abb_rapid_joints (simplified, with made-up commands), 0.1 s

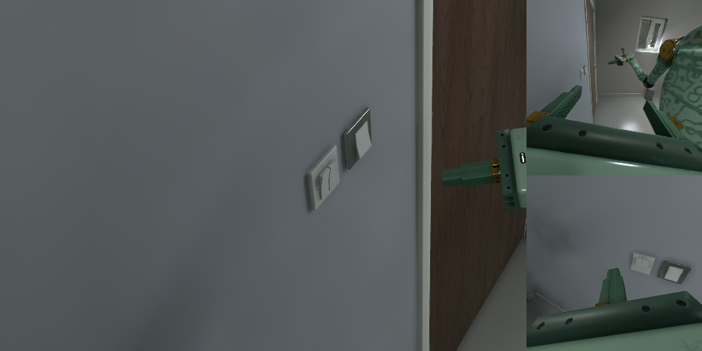R joints -9 24 73 114 -120 103 -93, 292 -548 1353, 95 24 -20, 29 -92 27, 0. L joints 48 23 -27 83 -89 103 -103, 444 62 1413, -29 -95 -7, -94 30 -16, 110. Torso joints 608. Camera 87 378 2183, 37 -67 -65, -91 -39 -12
T_ROB_R: MoveAbsJ [-9.4,24.1,73.4,114.1,-119.9,103.4,-93.3], v10, fine, tool0;
T_ROB_R: g_MoveTo 0.0;
T_ROB_L: MoveAbsJ [48.2,23.4,-26.9,83.4,-88.8,103.0,-103.2], v10, fine, tool0;
T_ROB_L: g_MoveTo 110.0;
Set_torso [608.3];

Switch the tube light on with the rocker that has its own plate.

T_ROB_R: MoveAbsJ [-8.4,29.2,70.9,104.7,-123.7,101.3,-92.2], v400, fine, tool0;
